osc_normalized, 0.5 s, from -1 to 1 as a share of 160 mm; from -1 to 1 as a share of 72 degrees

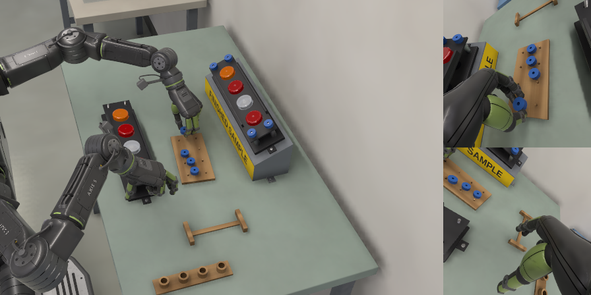R 432 -285 134, 0 0 -100, 100 -6 0, 96, tips 15 -9 124, 23 103 125, 6 103 126, -10 41 66, -22 39 60. L 615 5 49, 0 0 -100, -41 91 0, 18, tips 15 -32 124, 24 -65 125, 6 -64 124, -10 -40 60, -21 -40 55. Base. Camera 211 -1257 1261, 28 66 -70, 94 -35 5

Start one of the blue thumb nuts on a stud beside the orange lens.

[-0.002, 0.003, 0.002, 0.000, 0.000, 0.000, -1.00, 0.000, 0.000, 0.000, 0.000, 0.000, 0.000, 0.000, 0.000, 0.000, 0.000, 0.000, 0.000, 0.000, 0.000, 0.000, -0.431, 0.469, 0.231, 0.001, -0.001, 0.271, 0.94, 0.000, 0.000, 0.000, 0.000, 0.000, 0.000, 0.000, 0.000, 0.000, 0.001, -0.007, -0.013, -0.003, -0.003, -0.015, 0.000, 0.000, 0.000]
